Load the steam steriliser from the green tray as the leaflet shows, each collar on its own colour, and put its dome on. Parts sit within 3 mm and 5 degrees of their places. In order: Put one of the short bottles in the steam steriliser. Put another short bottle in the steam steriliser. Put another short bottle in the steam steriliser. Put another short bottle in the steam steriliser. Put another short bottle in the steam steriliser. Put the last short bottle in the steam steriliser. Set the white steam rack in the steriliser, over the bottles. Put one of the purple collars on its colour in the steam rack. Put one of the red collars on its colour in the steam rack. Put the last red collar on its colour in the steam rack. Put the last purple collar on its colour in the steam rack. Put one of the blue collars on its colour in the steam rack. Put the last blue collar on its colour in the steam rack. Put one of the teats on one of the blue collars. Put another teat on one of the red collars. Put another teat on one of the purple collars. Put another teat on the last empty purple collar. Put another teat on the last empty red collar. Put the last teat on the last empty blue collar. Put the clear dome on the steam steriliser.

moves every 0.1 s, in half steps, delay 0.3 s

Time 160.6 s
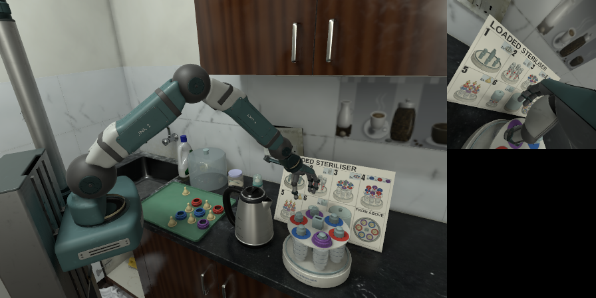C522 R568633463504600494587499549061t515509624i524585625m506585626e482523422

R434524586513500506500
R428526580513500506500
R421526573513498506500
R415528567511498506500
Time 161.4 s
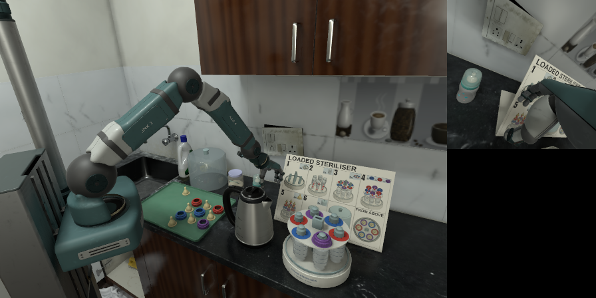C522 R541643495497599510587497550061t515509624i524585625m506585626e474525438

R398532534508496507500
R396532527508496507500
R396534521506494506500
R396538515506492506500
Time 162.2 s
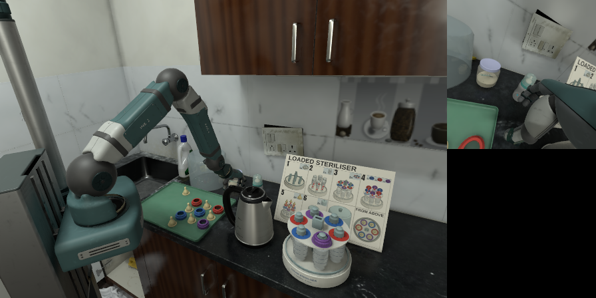C522 R500657508487597522584499555061t515509624i524585625m506585626e462527451

R475542498
R489526501
hold
hold
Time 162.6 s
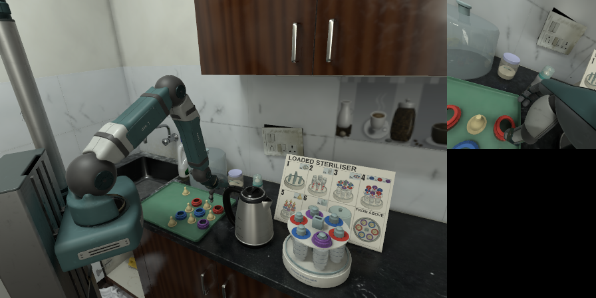C522 R487668508484596522581500559061t515509624i524585625m506585626e461534457

R500500500
hold
hold
hold
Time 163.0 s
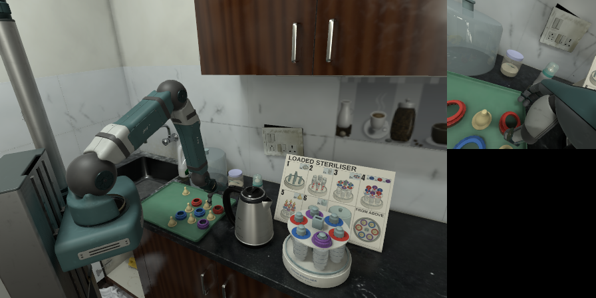C522 R486670508484596522581500559061t515509624i524585625m506585626e461535458

R499512497
R499526497
R499540497
R500548500t500506500i500495500m500495500
R500544500
R500534500i500495500m500495500
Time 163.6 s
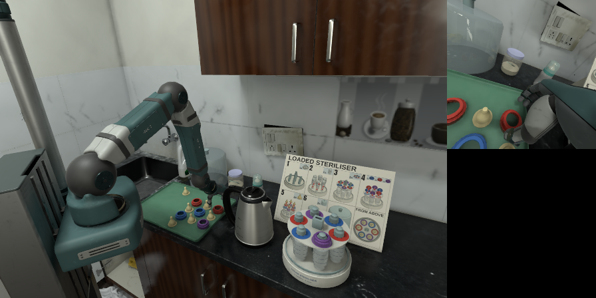C522 R486674507484596522581500559061t515509624i524585625m506585626e462539459

R501518498t500504500i500495500m500495500
Rt500504500i500499500m500495500
Rt500499500m500495500
Rt500501500i500499500m500499500
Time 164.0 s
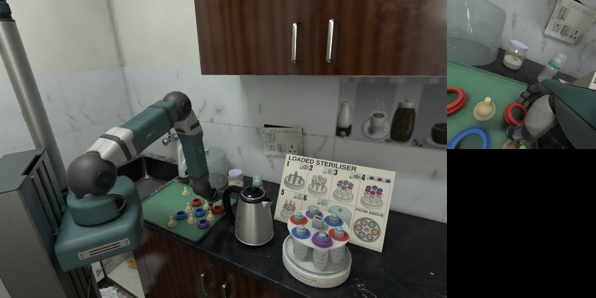C522 R486682508484596522581500559051t515514624i524580625m506580625e463546461

Rt500505500i499496500m500498500
Rt500510499i499495499m500496499
R496502499t500511499i499494499m499495499
R496490499
R499474497t501511499i500494500m499494499
R500452500
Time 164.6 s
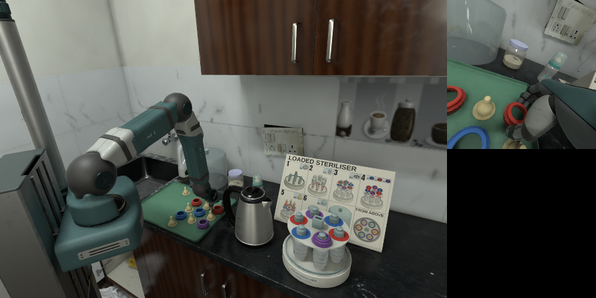C522 R486682508484596522581500559048t515515624i524578625m507579625e463546461

R504438501m500495499
R518424504500502500500
R539416504500506500500
R562420503500510500500
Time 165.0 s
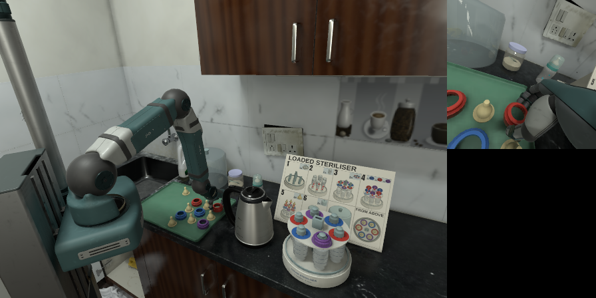C522 R486675507484596522581500559048t515515624i524578626m506578625e462538459

R580428501500514500500
R594438495500516500500
R599446488500516500500
R602454478500518500500
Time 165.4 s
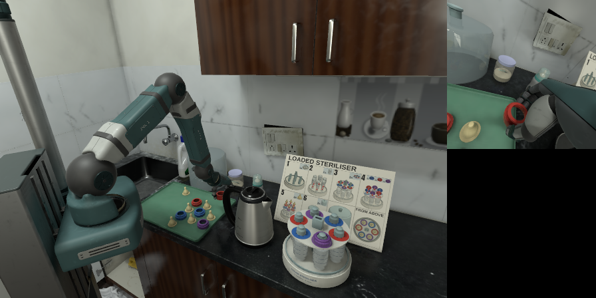C522 R495659508485596523584500554048t515515624i524578626m506578625e462526451

R604458471500518500500
R603464462498518499500
R603466456500518500500
R601468449500518500500
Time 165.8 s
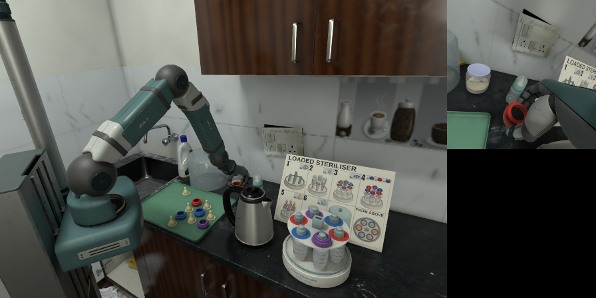C522 R516647506488596525590500543048t515515624i524578626m506578625e467522443

R597470441500518500500
R593474434501518498500
R591476429501520498500
R586478423500520500500
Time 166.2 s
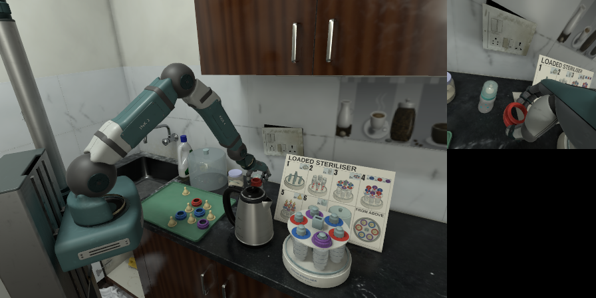C522 R537641497491596526595501531048t515515624i524578626m506578625e473522436

R581478419500518500500
R577480413498518499500
R573482410500518500500
R568484407501520498500
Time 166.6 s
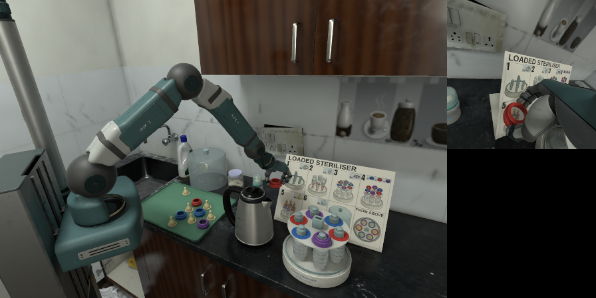C522 R555636482495596527598501517048t515515624i524578626m506578625e478522427

R563486403501520498500
R558488399500518500500
R553490395498518499500
R549492394500518500500
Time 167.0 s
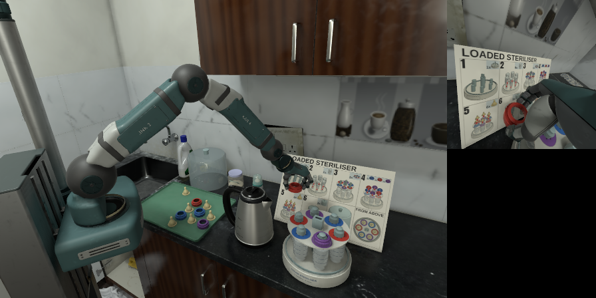C522 R571632461499596528600500502048t515515624i524578626m506578625e483522419

R544496390500520500500
R538500388500520500500
R532504388500518500500
R525510399498516499500
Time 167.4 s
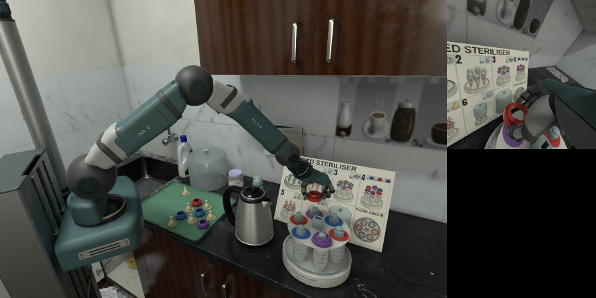C522 R582630440503596527599500488048t515515624i524578626m506578625e486523410

R518516413498514499500
R509522440500510500500
R503522465
R501514485
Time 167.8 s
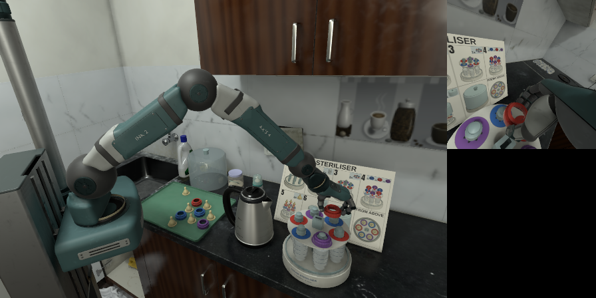C522 R587631421506596527597500477048t515515624i524578626m506578625e489525401

R502504494
R501500498501500498500
hold
R501500498500500500500
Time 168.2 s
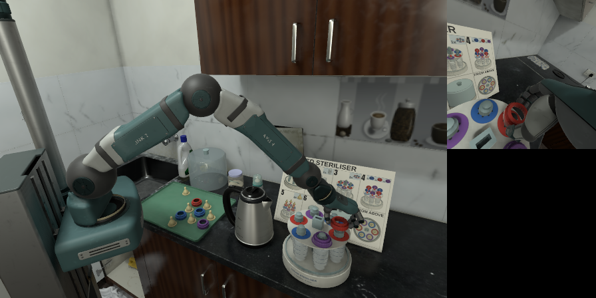C522 R588635415507596526597500474048t515515624i524578626m506578625e490526399

hold
R500500500
hold
hold
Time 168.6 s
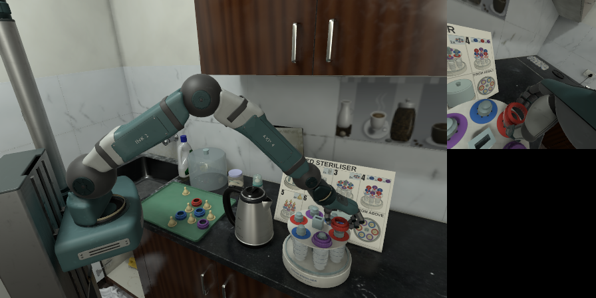C522 R588635415507596526597500474048t515515624i524578626m506578625e490526399

hold
R501506503
R501514503
R501524503
R500530500
R500530500
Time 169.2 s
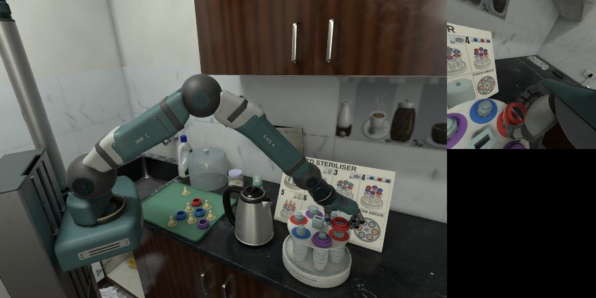C522 R588636415507596526597500474048t515515624i524578626m506578625e491527399

R500526500
R500520500
R500514500
R500508500
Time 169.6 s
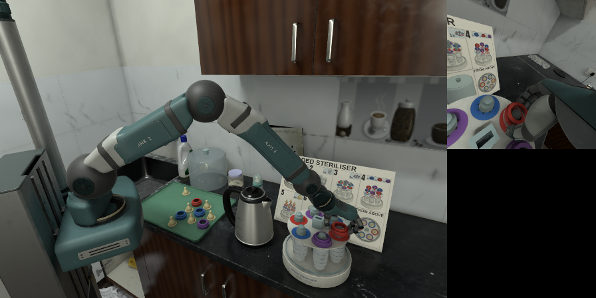C522 R588642415507596526597500474048t515515624i524578626m506578625e493531400

hold
hold
hold
hold
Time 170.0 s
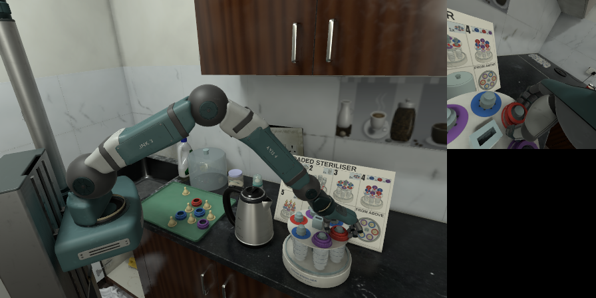C522 R588644415507596527597500474048t515515624i524578626m506578625e493533400

Rt500505500i499497500m500498500
R500498500t500501500i500499500m500499500
Rt500498500i500502500m500502500
Rt500496500i500504500m500504500
Rt500495500i500506500m500506500
hold
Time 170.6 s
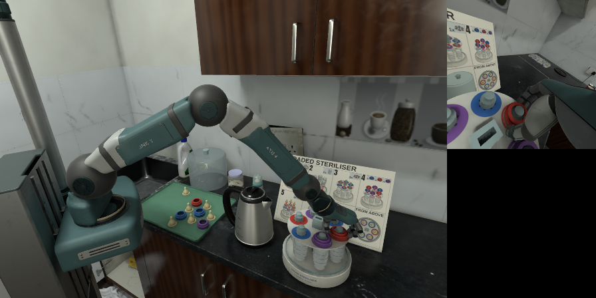C522 R588644415507596527597500474049t515514625i524579626m506578625e493532400

R500498500t500498500i500502500m500502500
R500486500
R499472502t500499500i500501500m500501500
R495454509500498500500
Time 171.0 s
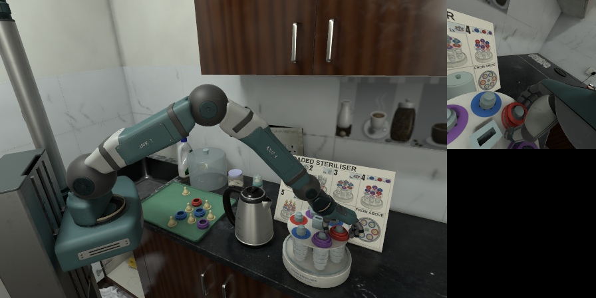C522 R588644415507596527597500474060t515509625i524584626m506584625e493532400

R488440523500496500500
R475438551498490499500
R461444574497484501500
R449452586496480501500
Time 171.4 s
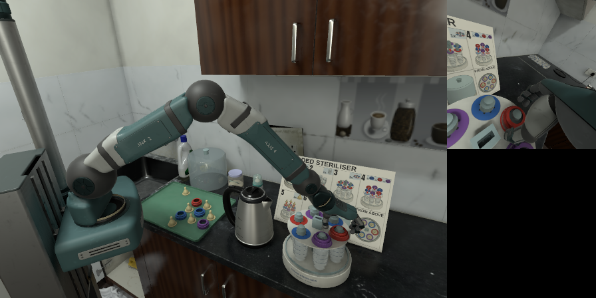C522 R588637417507596527597500475061t515509625i524585626m506585625e490526400

R443458591496478501500
R439464592494474500500
R434470592494472500500
R430476593492472498500
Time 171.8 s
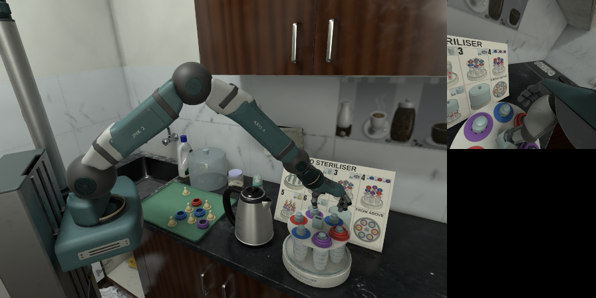C522 R577625434504597525599499489061t515509625i524585626m506585625e482516407

R426482592492470498500
R422488590492468499500
R421492588490468499500
R419496587490466497500
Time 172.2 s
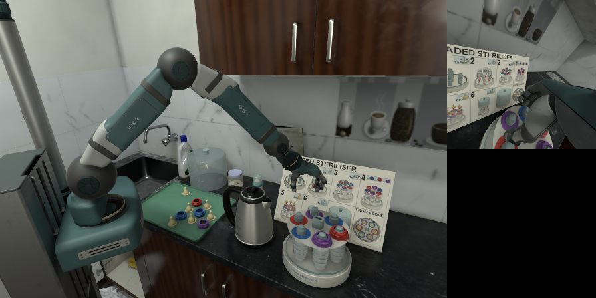C522 R565620450501598521600497507061t515509625i524585626m506585625e473509413

R417500587491464495500
R414506583491464495500
R415510582491464495500
R414516577489464496500
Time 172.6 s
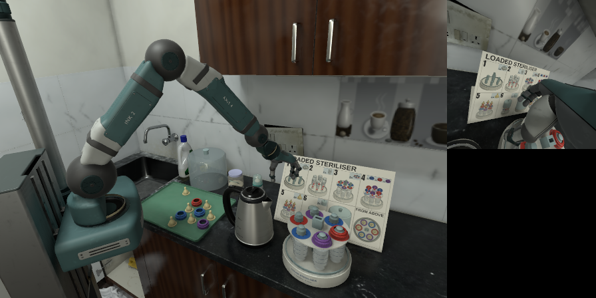C522 R548618467499599513595496531061t515509625i524585626m506585625e466505419

R413520575489464494500
R411522572491464495500
R410526570492464493500
R411530568492464493500
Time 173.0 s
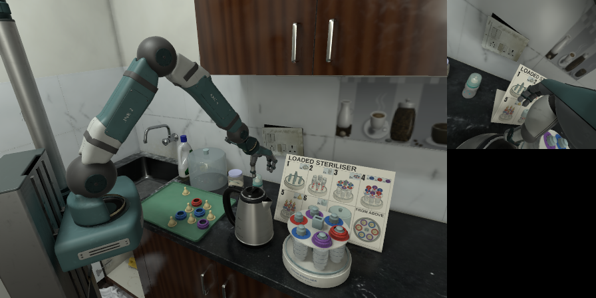C522 R529622484501600505582496558061t515509625i524585626m506585625e460504426

R409534565492464493500
R407540565492464493500
R406544562492464493500
R407548558494464492500
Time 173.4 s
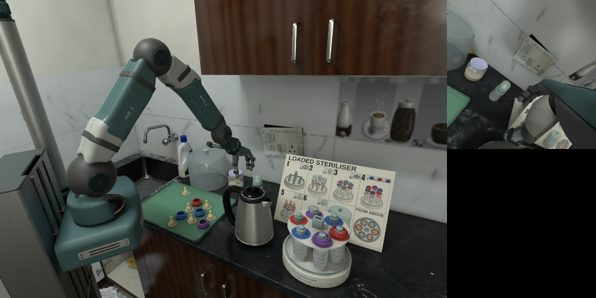C522 R511628497506600499563497577061t515509625i524585626m506585625e456506434

R408550556496466492500
R409554553496468492500
R410558551496468494500
R409564546496470494500
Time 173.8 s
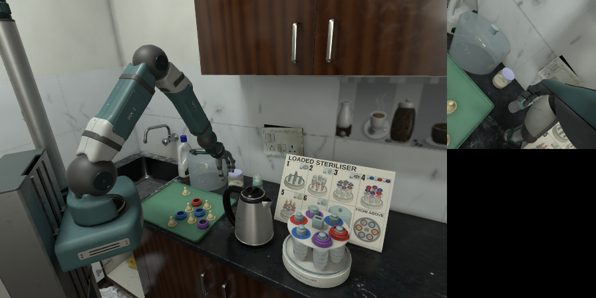C522 R493638509513599496541498591061t515509625i524585626m506585625e451511444

R410568542497472495500
R414570539499474496500
R419572535499476496500
R429570530499480497500
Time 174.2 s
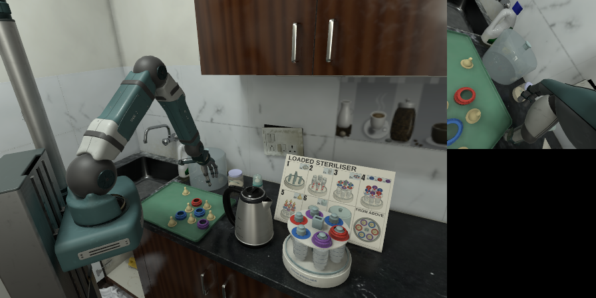C522 R477649517518598496522500598061t515509625i524585626m506585625e447520455

R440566523500486500500
R458550514502492501500
R473534506502494501500
R489516503
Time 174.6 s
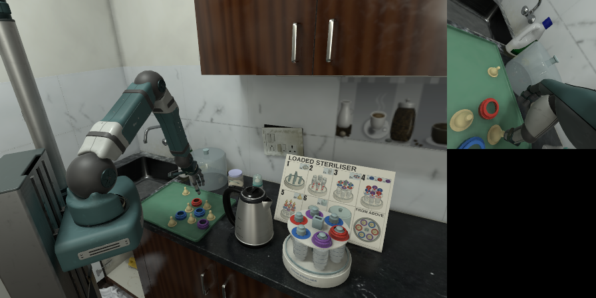C522 R462664524521598498506501600061t515509625i524585626m506585625e442531465

R496506501
R497500501500500500500
hold
hold
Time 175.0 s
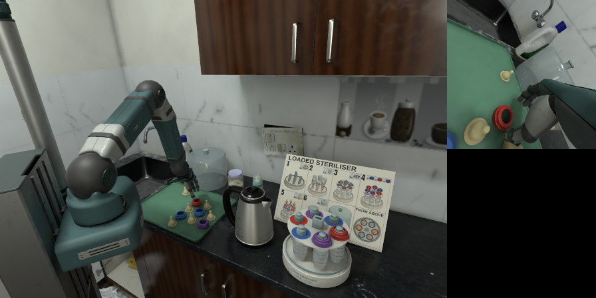C522 R458670526521598499503500600061t515509625i524585626m506585625e440535468

hold
R500510500
R500526500
R501540498
R501548498t500505500i500497500m500495500
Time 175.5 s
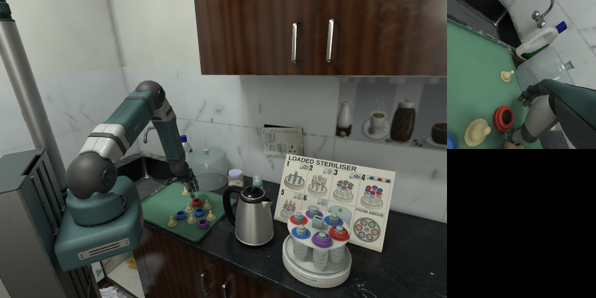C522 R457670526521598499503500600061t515509625i524585626m506585625e440536468

R500544500
R500534500i500496500m500495500
R498518499t500504500i500496500m500495500
Rt500504500i500496500m500495500
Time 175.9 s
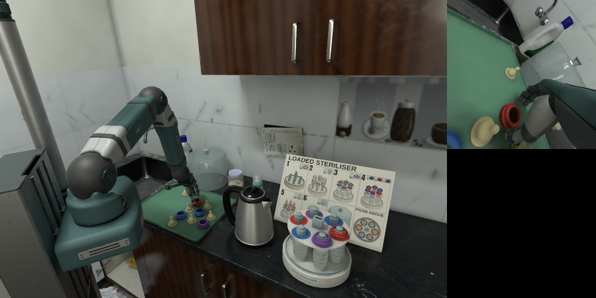C522 R457679526521598499503500600058t515511625i524584626m506582625e441544471

Rt500499500i500495500m500499500
hold
hold
Ri500495500
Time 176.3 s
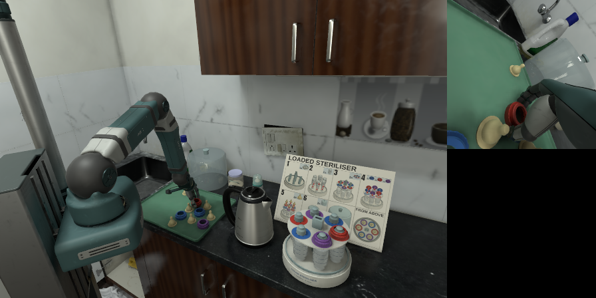C522 R457682526521598500503499600052t515513625i524581626m506578626e441546471

Ri500495500
Ri500494500
R501502496
R501490496i500494500
R501476496i500493500
R503456499t500504499i500498499m500498499
R507442498t501509499i500498499m500496499
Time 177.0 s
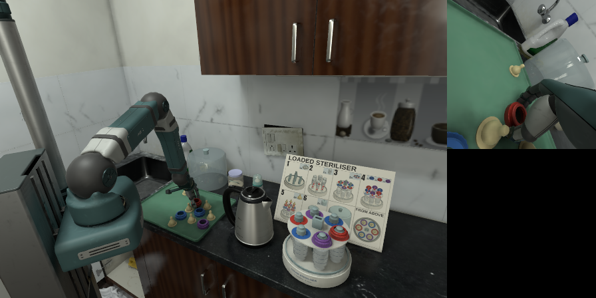C522 R457682526521598500503499600051t515512625i524577626m506578626e441545471

R523428493500506500500t501514499i499496499m500495499
R542422486500510500500t501512499
R557418479500512500500i499493499m500495499
R566418473498514499500m500494499
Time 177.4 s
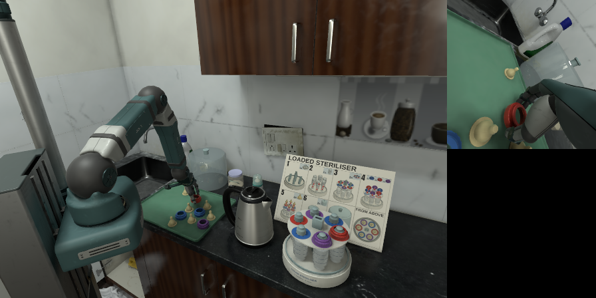C522 R458672526521598499503500600049t515513624i524576626m506577625e441535467

R569420468498516499500
R571422462498516499500
R573426456500518500500
R576430453500518500500
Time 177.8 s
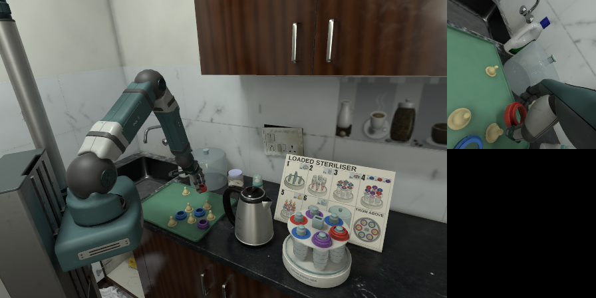C522 R472653520521598497514500599048t515514624i524576626m506576625e445521457

R578436448498518499500
R579440446498520499500
R578444441500520500500
R581448438500520500500
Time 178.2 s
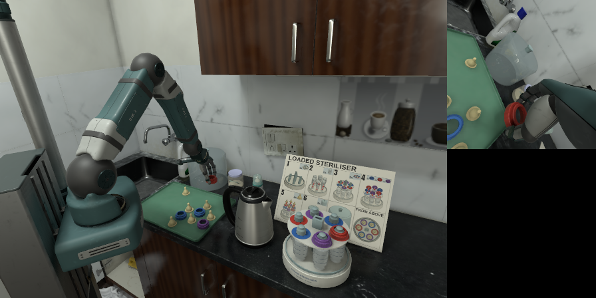C522 R485640512520598495525500597048t515514624i524576626m506576625e449510445

R581454432498522499500
R582458430498522499500
R582464428500522500500
R581470425500522500500
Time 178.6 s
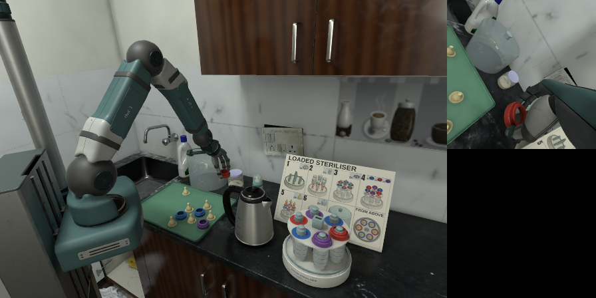C522 R500628500519598492539500592048t515514624i524576626m506576625e451504434

R582476422498522499500
R583482420498522499500
R582488417500524500500
R580494415500524500500
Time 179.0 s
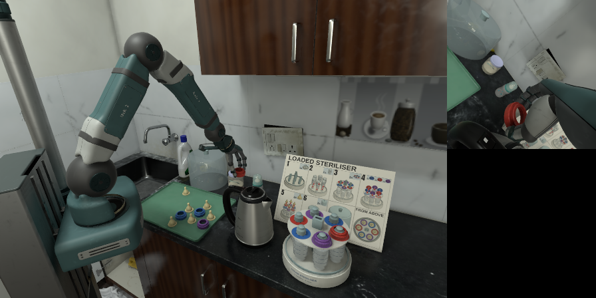C522 R516621485517598489554500584048t515514624i524576626m506576625e454501426

R580502417501522498500
R580508417499522497500
R578516416498522499500
R576524415498520499500
